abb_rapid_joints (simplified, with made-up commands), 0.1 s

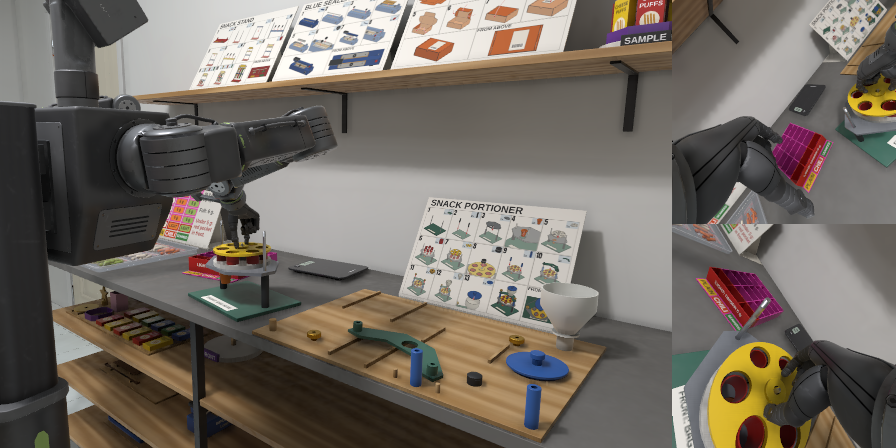R joints 100 11 -110 102 57 -67 88, 508 58 161, 0 -5 -100, 97 24 -1, 26, tips 13 13 104, 13 66 105, 5 37 63, -8 34 56, -17 32 50. L joints 120 76 -104 108 95 -66 11, 503 322 331, 0 0 -100, -92 39 0, 54, tips 13 6 104, 12 -85 105, 5 -36 62, -8 -34 55, -18 -32 50. Torso joints 752. Base. Camera -448 -795 420, 85 50 -16, 51 -86 1
T_ROB_R: MoveAbsJ [100.1,11.2,-110.4,101.7,57.0,-66.9,88.0], v10, fine, tool0;
T_ROB_R: g_MoveTo 25.8;
T_ROB_R: Set_thumb [12.5,13.0,104.3];
T_ROB_R: Set_index [12.8,66.1,105.1];
T_ROB_R: Set_middle [5.2,36.6,62.8];
T_ROB_R: Set_ring [-8.3,33.7,55.9];
T_ROB_R: Set_little [-17.4,32.5,50.1];
T_ROB_L: MoveAbsJ [120.4,75.6,-103.7,108.2,95.5,-66.3,10.5], v10, fine, tool0;
T_ROB_L: g_MoveTo 54.2;
T_ROB_L: Set_thumb [12.8,6.1,104.4];
T_ROB_L: Set_index [12.3,-85.0,105.1];
T_ROB_L: Set_middle [5.3,-36.4,61.9];
T_ROB_L: Set_ring [-8.2,-33.9,55.3];
T_ROB_L: Set_little [-17.6,-32.4,50.1];
Set_torso [752.5];
Set_base [0.0,0.0,0.0];

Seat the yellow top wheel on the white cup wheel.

T_ROB_R: MoveAbsJ [99.5,11.1,-110.8,101.4,56.2,-66.6,88.2], v30, fine, tool0;
T_ROB_R: g_MoveTo 25.6;
T_ROB_R: Set_thumb [12.6,12.8,104.3];
T_ROB_R: Set_index [12.8,66.3,105.1];
T_ROB_R: Set_middle [5.2,36.4,63.2];
T_ROB_R: Set_ring [-8.4,33.8,56.3];
T_ROB_R: Set_little [-17.2,32.4,50.0];
T_ROB_L: MoveAbsJ [120.4,75.6,-103.7,108.2,95.4,-66.2,10.5], v10, fine, tool0;
T_ROB_L: g_MoveTo 54.5;
T_ROB_L: Set_thumb [12.8,6.2,104.4];
T_ROB_L: Set_index [12.4,-85.0,105.2];
T_ROB_L: Set_middle [5.3,-36.4,61.3];
T_ROB_L: Set_ring [-8.2,-34.0,55.4];
T_ROB_L: Set_little [-17.9,-32.9,49.6];
Set_base [0.0,0.1,0.0];
